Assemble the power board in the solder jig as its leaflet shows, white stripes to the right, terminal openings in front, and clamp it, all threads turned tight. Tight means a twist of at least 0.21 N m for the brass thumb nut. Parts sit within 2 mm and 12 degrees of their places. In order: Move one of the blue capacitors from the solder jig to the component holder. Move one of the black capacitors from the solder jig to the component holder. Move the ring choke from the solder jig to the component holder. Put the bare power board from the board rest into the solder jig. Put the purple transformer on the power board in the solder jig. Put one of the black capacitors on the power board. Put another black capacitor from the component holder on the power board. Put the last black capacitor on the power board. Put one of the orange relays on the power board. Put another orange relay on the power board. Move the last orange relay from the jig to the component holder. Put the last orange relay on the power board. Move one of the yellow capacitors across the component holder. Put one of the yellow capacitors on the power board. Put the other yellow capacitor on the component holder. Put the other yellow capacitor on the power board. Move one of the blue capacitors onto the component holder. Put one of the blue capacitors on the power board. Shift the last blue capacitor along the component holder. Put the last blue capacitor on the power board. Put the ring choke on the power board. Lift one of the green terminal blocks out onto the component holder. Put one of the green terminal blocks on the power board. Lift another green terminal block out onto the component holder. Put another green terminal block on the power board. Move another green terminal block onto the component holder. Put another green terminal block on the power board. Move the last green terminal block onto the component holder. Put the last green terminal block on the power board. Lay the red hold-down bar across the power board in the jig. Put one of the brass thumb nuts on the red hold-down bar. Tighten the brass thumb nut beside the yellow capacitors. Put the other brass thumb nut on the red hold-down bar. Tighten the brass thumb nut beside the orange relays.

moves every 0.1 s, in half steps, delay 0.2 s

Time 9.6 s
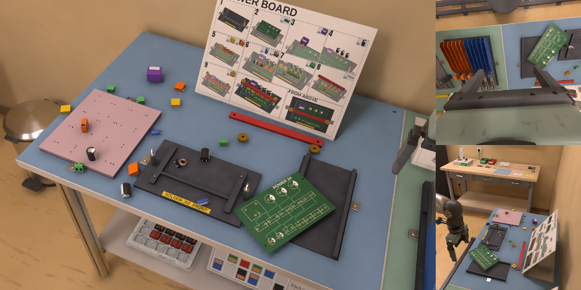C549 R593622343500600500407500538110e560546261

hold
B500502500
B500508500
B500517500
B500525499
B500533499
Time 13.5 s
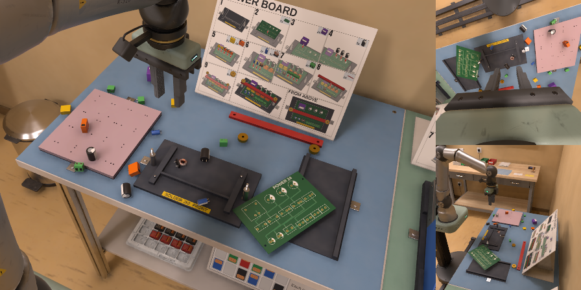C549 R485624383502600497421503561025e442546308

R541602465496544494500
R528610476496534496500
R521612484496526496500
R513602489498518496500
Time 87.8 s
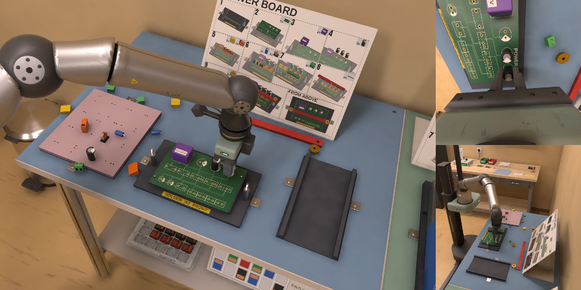C549 R515682391501600499537501593021e429598376

hold
R500500500
R500502500
hold
R500504500
R500504500
R500504500
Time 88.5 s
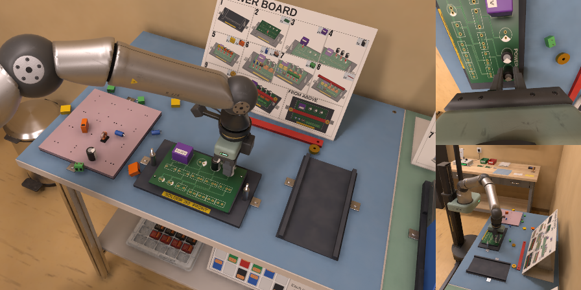C549 R515682391501600499536501593021e429598376

hold
R500502500
hold
hold
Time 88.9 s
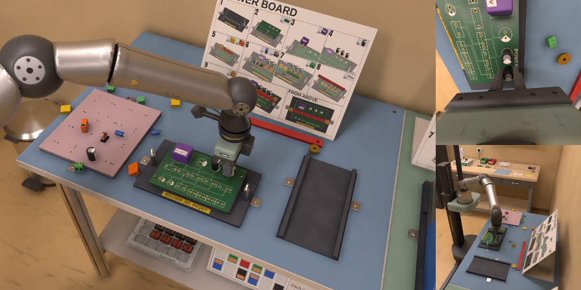C549 R515683391501600499536501593021e430599376

R500502500
hold
R500504500
hold
R500502500
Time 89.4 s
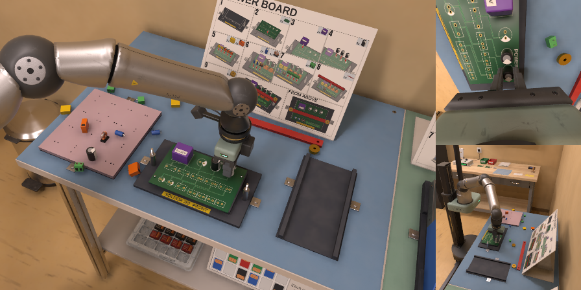C549 R515683391501600499536501593021e430599376

R500502500502500500510
hold
hold
hold
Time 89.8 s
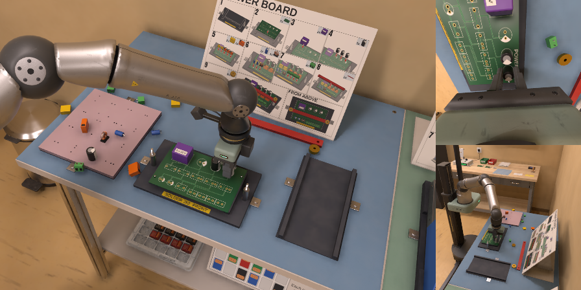C549 R515684391501600500536500593031e430599376

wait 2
R500494500
R500486500
R500478500
R498472500
R494466500500496500500
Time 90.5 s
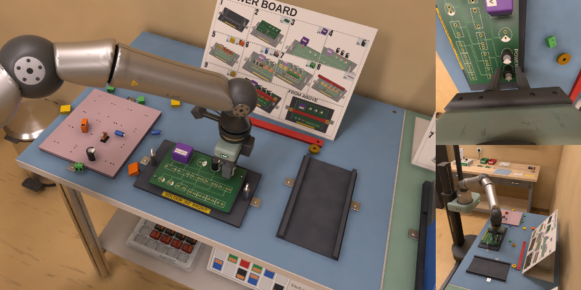C549 R515682391501600500536500593031e429598375

R486462501500490500500
R464466503498484500500
R439474506498478502500
R417480508500474502500
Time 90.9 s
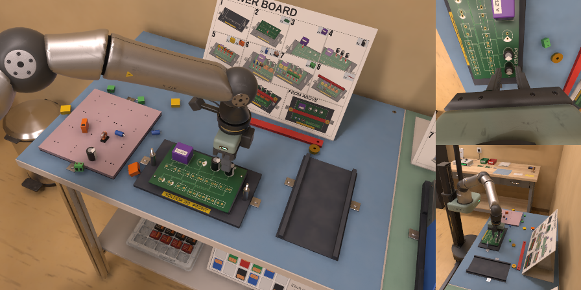C549 R513674392501600500532500595031e425591375

R403484509500470500504e423430504
R389486512500470500500e416430502
R381490511500470502500
R379494511500468502500
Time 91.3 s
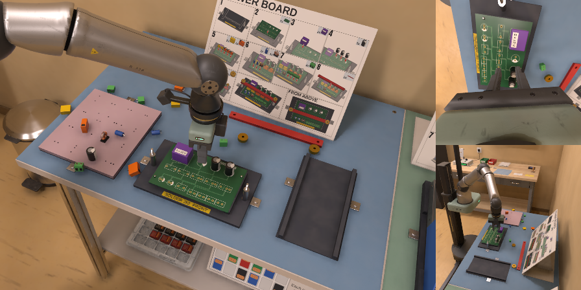C549 R493670394501600500511500599035e409576375

R379498511498468500500
R379502513498470500500
R379506513500470502500
R383510512500468502500
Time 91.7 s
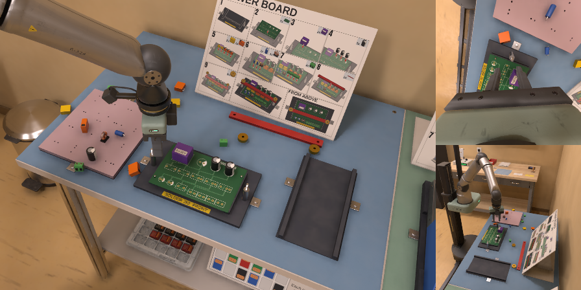C549 R466669396501600500487500599035e391562370

R391514510500468502500
R409518509500472502500
R429520507498478502500
R452520504498482500500
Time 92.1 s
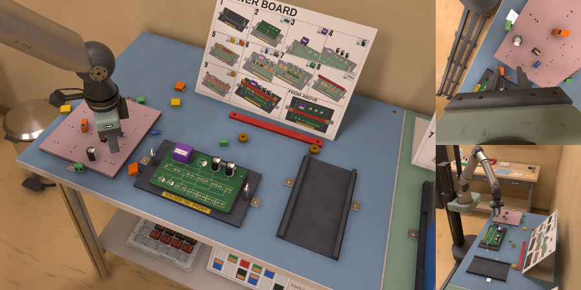C549 R441672399500600500464500593035e380555363

R470520504500484500500
R486518501
R496514500
R498506500500498502500
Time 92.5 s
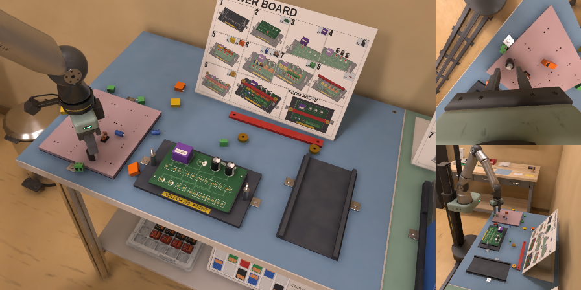C549 R432676400501600499452501588035e378555363

R500502500
R500500500500500500500
hold
hold
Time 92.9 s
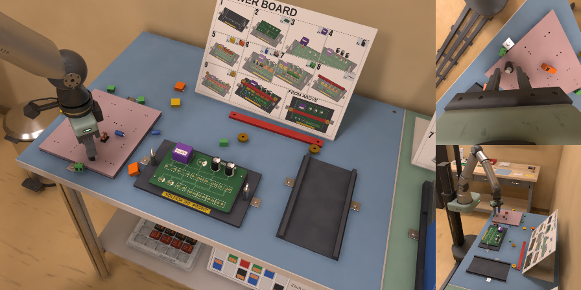C549 R432678400500600499451500587035e379555364

hold
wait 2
R502506502
R502512502502498500500
R502522502
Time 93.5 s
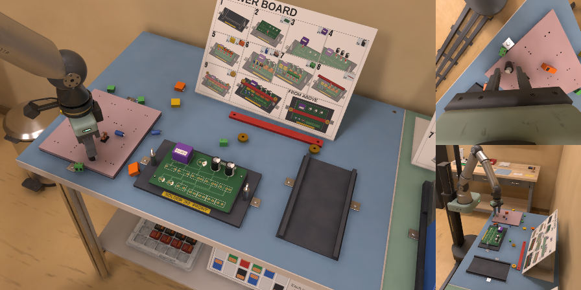C549 R432678400500600500451500587035e379556364

R502528502500498498500
R500528502
R498524500
R500516498
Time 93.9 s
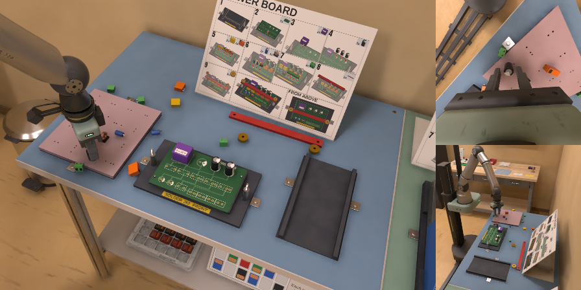C549 R432683400501600500450500586035e381558367

R502508500
R500504500
hold
hold
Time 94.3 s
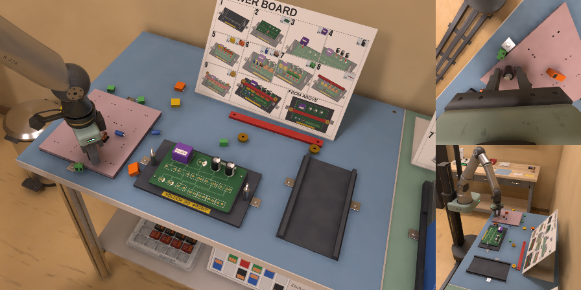C549 R432686400501600500450500586035e382559368

R500500500500500500465
hold
hold
hold
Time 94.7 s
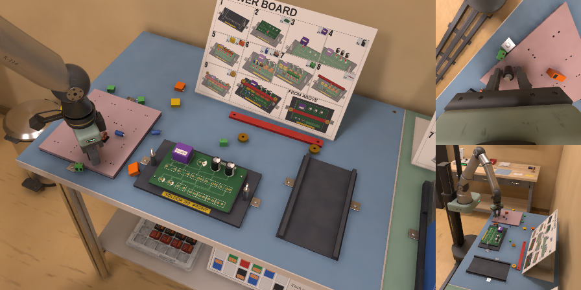C549 R432686400501600500450500586021e382559368

R500500500500500500500
hold
hold
R500496500
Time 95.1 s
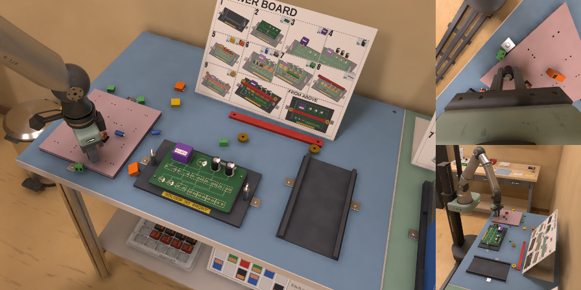C549 R432686400500600500449500586021e382559368

R500492500
R500490500
hold
hold
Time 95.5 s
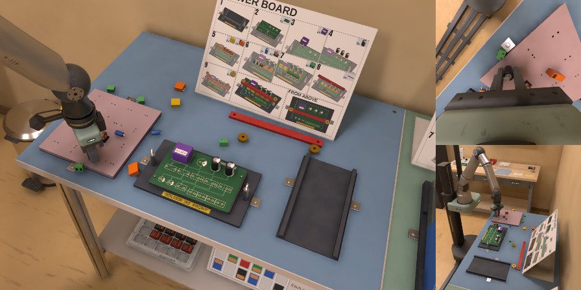C549 R432686400500600500449500586021e382558368

hold
hold
hold
hold
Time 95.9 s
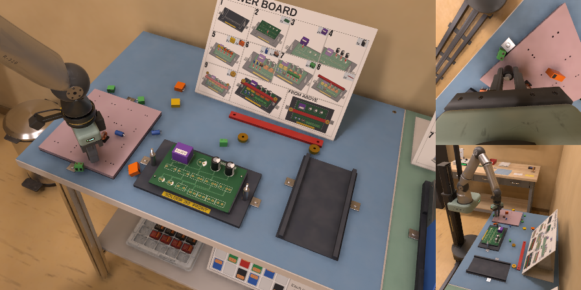C549 R432686400500600500449500586021e382558368

hold
hold
R502492500
R502490500
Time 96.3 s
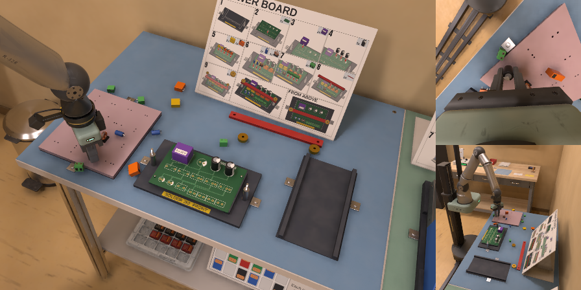C549 R432686400500600500449500586021e382558368

hold
hold
hold
hold
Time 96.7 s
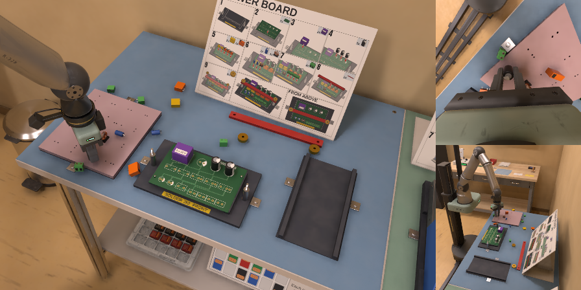C549 R432685400500600500449500586021e382558368

hold
hold
hold
hold
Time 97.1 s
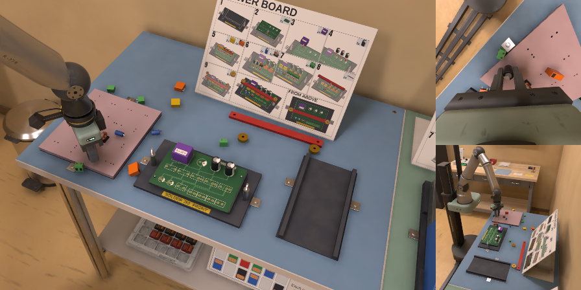C549 R432685400500600500449500586021e382558368

hold
R502492500
hold
R500492500
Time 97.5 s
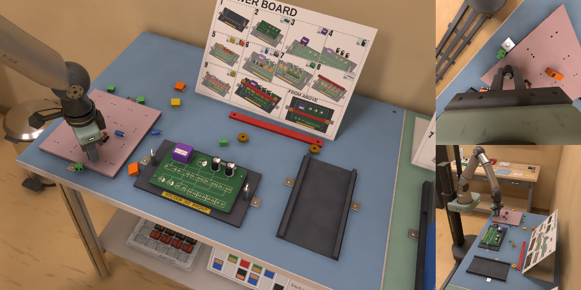C549 R432685400500600500449500586021e381558368

R500492500
hold
hold
hold
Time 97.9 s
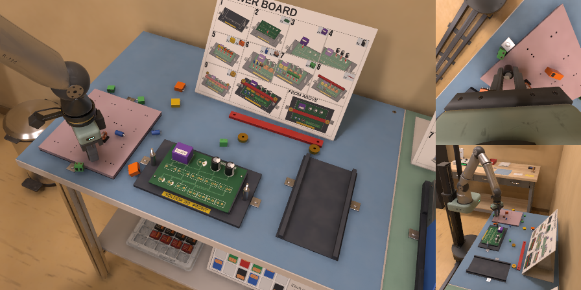C549 R432685400500600500449500586021e382558367

hold
hold
hold
hold
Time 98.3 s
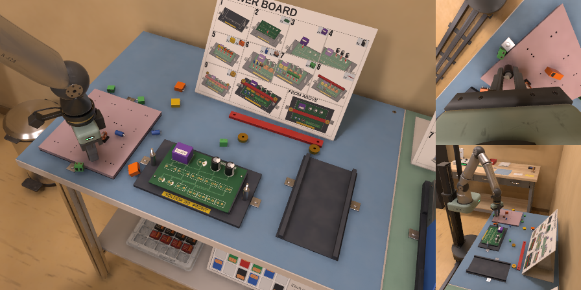C549 R432684400500600500449500586021e381558367

R500492500
hold
R500492500
hold
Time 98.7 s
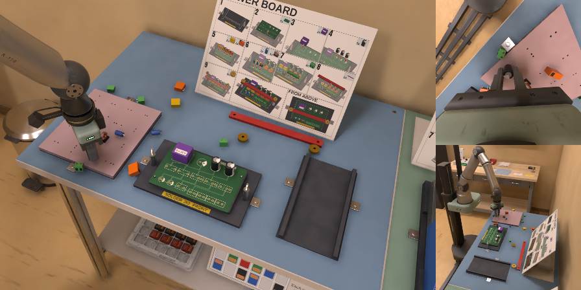C549 R432684400500600500449500586021e381558367

hold
hold
hold
hold
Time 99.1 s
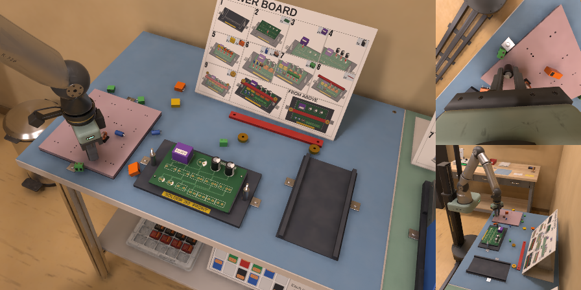C549 R432684400500600500449500586021e381558367

hold
hold
hold
R500492500
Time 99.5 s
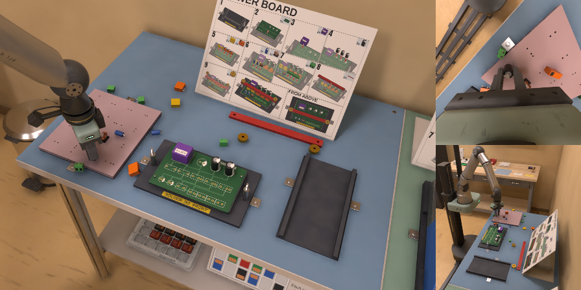C549 R432684400500600501449499586021e381557367

R500486500
R502474500
R504462500
R512448499500504498500
